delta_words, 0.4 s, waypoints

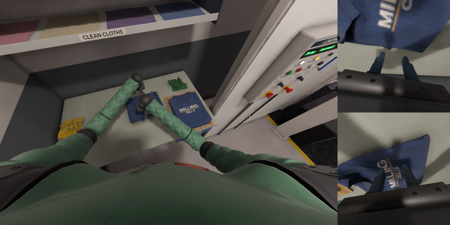R -197 769 485, -25 94 22, -92 -16 -36, 44. L -278 767 681, -24 95 21, -92 -16 -36, 44. Base. Head 0 58. Camera 1663, 0 85 52, 100 0 0

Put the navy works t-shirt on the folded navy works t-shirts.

R left 119 down 21 near 44 tipaway 4 ccw 1 tipright 18 L left 116 down 21 near 52 tipaway 5 ccw 1 tipright 17 E500499
